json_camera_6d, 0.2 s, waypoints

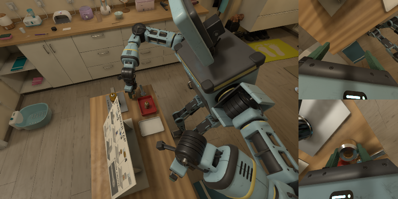R -129 -42 1026, 3 59 80, 23 -79 57, 55. L 120 255 537, 3 60 80, 57 -67 48, 110. Base. Camera 825, -3 -60 -80
{"right": {"position": [-0.129, -0.042, 1.026], "rotation": [-0.974, -0.166, 0.157, 0.226, -0.787, 0.574], "gripper": 0.055}, "left": {"position": [0.120, 0.255, 0.537], "rotation": [-0.822, -0.437, 0.364, 0.568, -0.669, 0.479], "gripper": 0.110}, "base": [0.000, 0.000, 0.000]}

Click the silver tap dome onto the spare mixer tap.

{"right": {"position": [-0.151, -0.093, 0.932], "rotation": [-1.000, 0.021, 0.014, -0.008, -0.802, 0.598], "gripper": 0.044}, "left": {"position": [0.120, 0.255, 0.536], "rotation": [-0.823, -0.437, 0.364, 0.568, -0.669, 0.480], "gripper": 0.110}, "base": [0.000, 0.000, 0.000]}
